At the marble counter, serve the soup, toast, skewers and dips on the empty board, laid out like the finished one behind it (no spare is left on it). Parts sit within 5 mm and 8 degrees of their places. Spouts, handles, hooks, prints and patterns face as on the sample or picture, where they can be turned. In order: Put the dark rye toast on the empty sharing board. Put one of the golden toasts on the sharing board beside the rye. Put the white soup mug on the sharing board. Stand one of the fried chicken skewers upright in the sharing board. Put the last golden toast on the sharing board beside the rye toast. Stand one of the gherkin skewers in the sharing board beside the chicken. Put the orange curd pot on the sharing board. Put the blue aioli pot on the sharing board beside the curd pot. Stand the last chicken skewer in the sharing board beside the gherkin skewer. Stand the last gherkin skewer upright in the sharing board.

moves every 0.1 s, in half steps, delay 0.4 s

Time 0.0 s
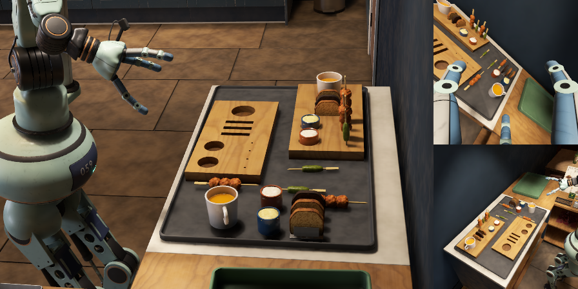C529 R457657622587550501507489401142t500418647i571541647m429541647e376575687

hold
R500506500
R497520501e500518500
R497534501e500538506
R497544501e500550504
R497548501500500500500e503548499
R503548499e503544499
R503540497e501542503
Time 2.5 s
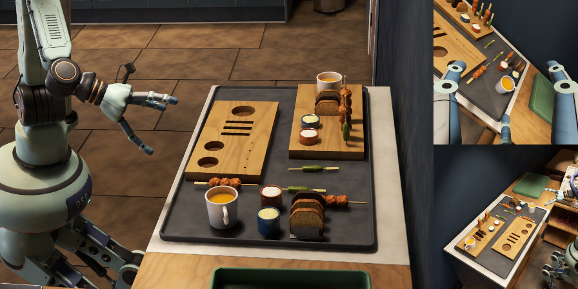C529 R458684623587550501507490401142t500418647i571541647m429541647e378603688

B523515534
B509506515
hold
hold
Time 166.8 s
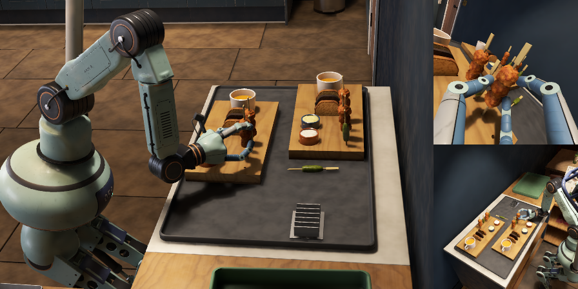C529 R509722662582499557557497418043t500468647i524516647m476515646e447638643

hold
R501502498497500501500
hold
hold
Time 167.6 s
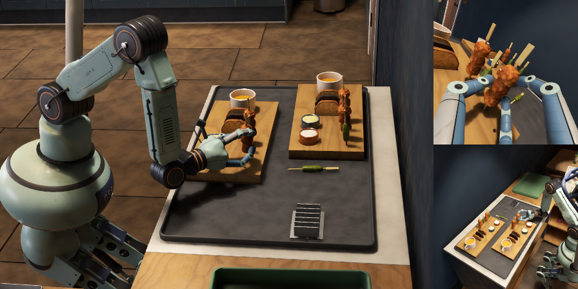C529 R510725661582500557557496418043t500468647i524516647m476514646e448640642

Rt500493500i510504500m491505500
Ri506503500
Rt500498500
hold
hold
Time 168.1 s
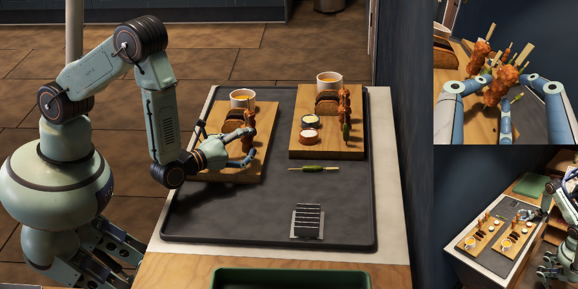C529 R510725661582500557557496418061t500461646i533520647m467519646e448640642

hold
R481492488t500512500i489494500m510494500
R459486473504500501500
R443480460515496517500t500512500i490494500m510494500
R439476452524488531500t500501500i498498499m502499500
R466478450524478538500t500502500i498498500m503498500
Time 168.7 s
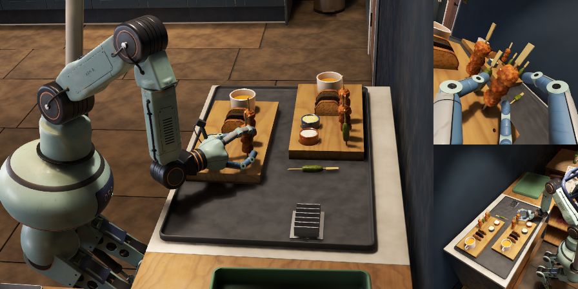C529 R508725660582500557557496418061t500461646i534520647m466519646e447640641

R499486450518470542500i498499500m501499500
R529496464505462541500t500501500i499500500m501500500
R550504483498460538500t500501500i498499500m501499500
R556506494493464540500i499500500m501500500
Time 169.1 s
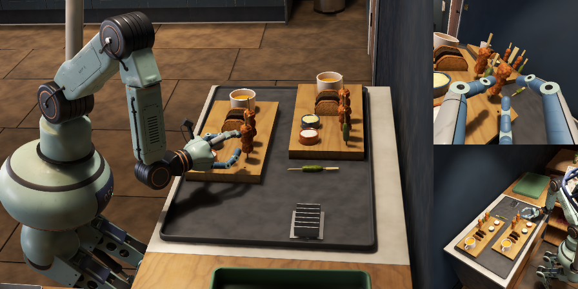C529 R497720650577507564562519424042t500471647i525514646m475515647e438634636

R556506501487468544500i499500500
R552506504480474546500i501500500
R554506504474480548500i501500500
R552506504471488546500
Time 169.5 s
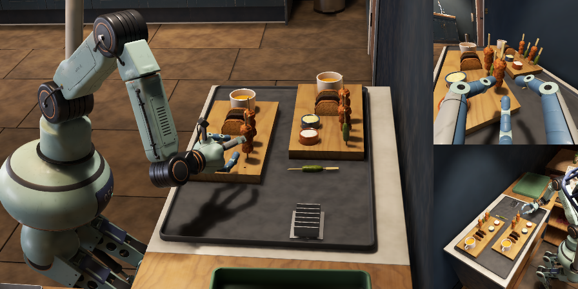C529 R504721646554524581571538441039t500472646i523513647m476514647e441636637

R552506506467494545500
R551506507463502543500
R551506507460508540500
R553506506457514537500
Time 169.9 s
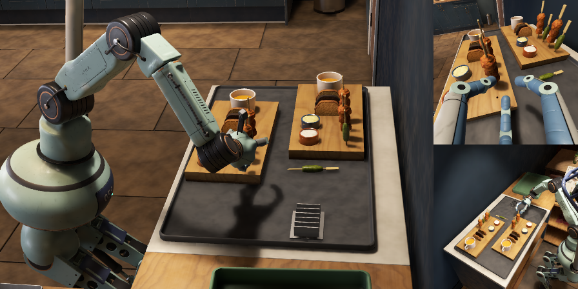C529 R516723647522556580563554445038t500473646i524513647m477514646e447639642

R553508508457518532500
R553510508457524526500
R555510507454528523500
R559512509455532516500
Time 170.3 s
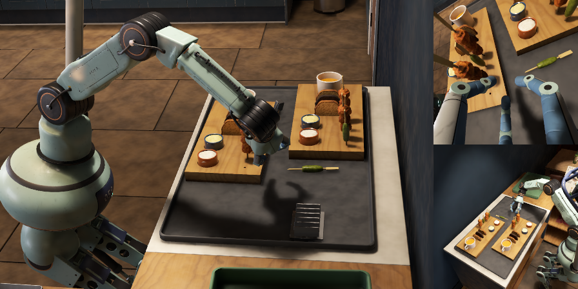C529 R527725647504581559543552426038t500473646i524513647m477514646e454642650

R563516510455534510500
R567520510455536504500
R567526510460534499500
R551534507471524497500
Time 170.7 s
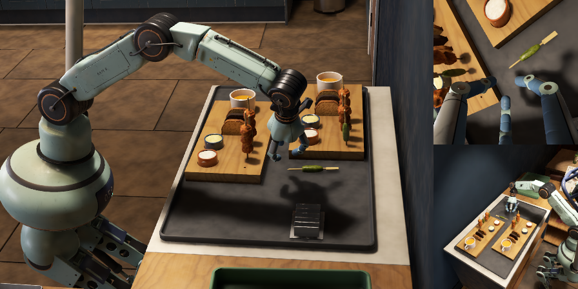C529 R538727648498594533522533408038t500473646i524513647m477514646e461647658

R529538503486512499500
R511526500494506498500
hold
hold
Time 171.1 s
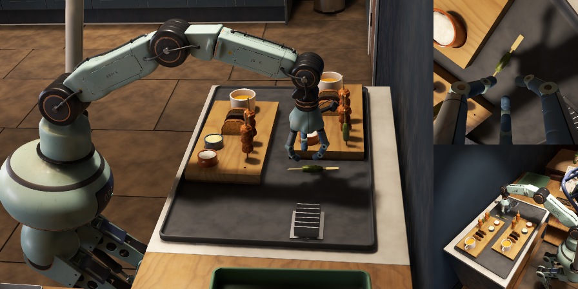C529 R553733650501600502495502400038t500473646i524513647m477514646e468656666

hold
R498510499
R498518499
R498522499
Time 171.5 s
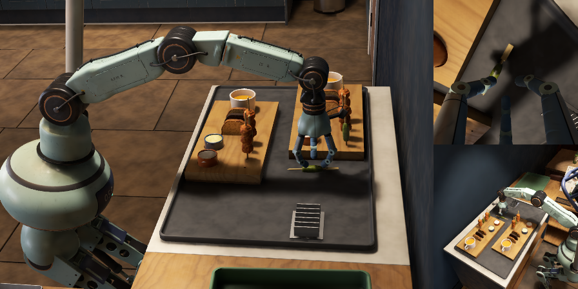C529 R554736650502600499493499400038t500473646i524513647m477514646e469658666

R498524499
R500520500
R502514501
R501506507
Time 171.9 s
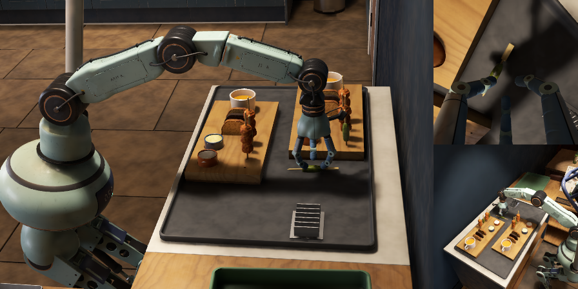C529 R554739650502600499493500400038t500473646i524513647m477514646e469659666

R501504513
R501504518
R500502517500500500500t500499501
R502494512
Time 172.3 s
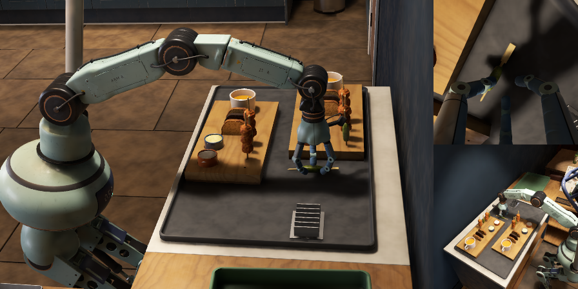C529 R554742650502600500493500400038t500474646i524513647m477514646e470660666

R503486508
R506488511
R509494516
R507500514
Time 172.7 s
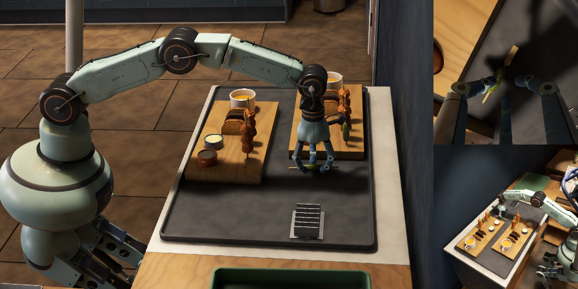C529 R555742654502600500493500400039t500473647i524513647m477514646e470659668

hold
hold
hold
R501510498
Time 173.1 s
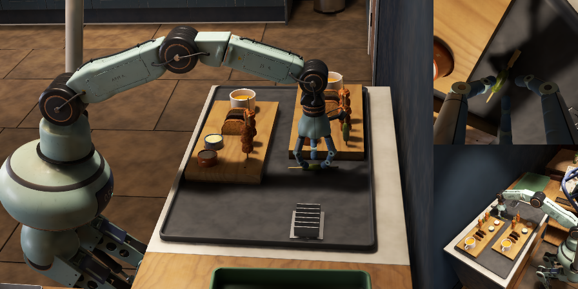C529 R556740656502600500493500400039t500472647i524513647m477514646e471660669

R503522499
R502528501
R500526500
R500514500
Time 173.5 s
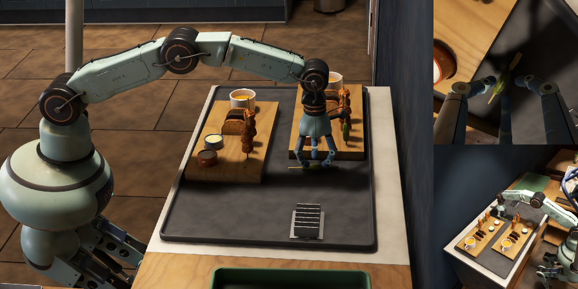C529 R556741656502600500493500400039t500472647i524513647m477514646e471660669

hold
R500500500
hold
Rt500506500i495498500m504497500
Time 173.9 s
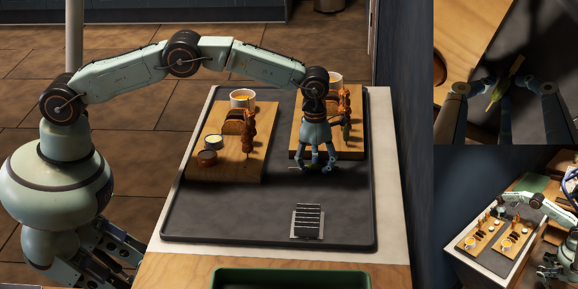C529 R556746656502600500493500400039t500472647i524513647m477514646e472663669

hold
Rt500506499i495498500
Rt500506500i495497500m504498500
Rt500506500i496497500m504498500
Ri496497500m504498500
Rt500502499i498498499m501499499
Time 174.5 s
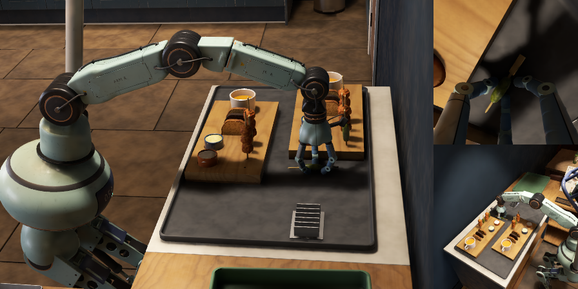C529 R556746656502600500493500400029t500478647i520512647m480511647e472663669

R500502500t500504497i495496497m503497498
hold
Rt500505498
Ri497497498
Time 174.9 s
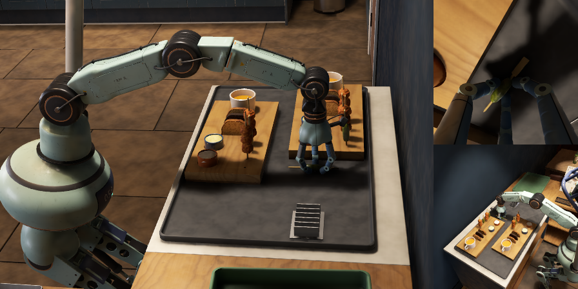C529 R556746656502600500493500400024t500481648i517511647m483511647e472663669

hold
hold
R500472500
R500442500i498496498m501498499
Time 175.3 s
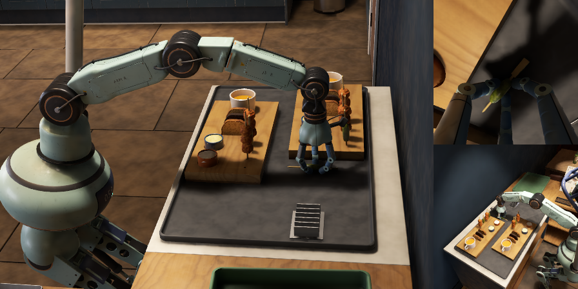C529 R556746656502600500493500400022t500481647i516511646m484510646e472663669

R497416501500498500500
R494402500497498497500
R489392500484496485500
R487392501473492472500
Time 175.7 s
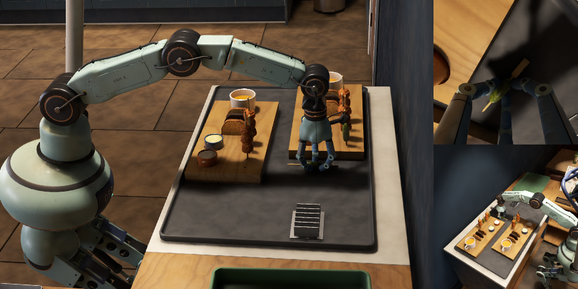C529 R556740656502600500493500400022t500481647i516511646m484510646e471660669

R484398502468486461500
R484402502470482456500i498495499m500498500
R485410500473478455500
R485418500476476454500
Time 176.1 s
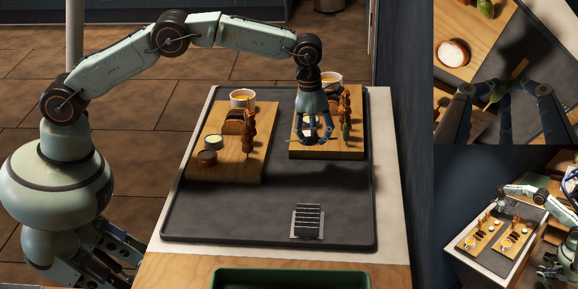C529 R555717656514598489496490401022t500481647i516511646m484510646e461642673

R481422499478472452500
R475426498482470454500
R468438498489472459500
R464448498493472465500
